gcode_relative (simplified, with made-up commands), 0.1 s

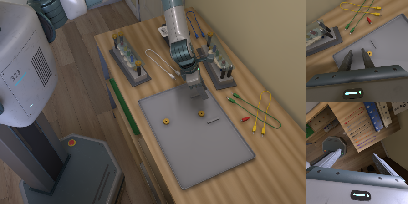R 333 -502 1228, 0 0 -100, 0 -100 0, 128. L 642 300 865, 40 11 -91, 27 -96 0, 37. Base. Camera 643 -458 1789, -17 57 -80, 97 26 -2

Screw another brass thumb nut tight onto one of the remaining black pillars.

T2 G91 G1 X0.3 Y-11.9 Z-4.6 A0.3 B0.0 C0.7 S36.8
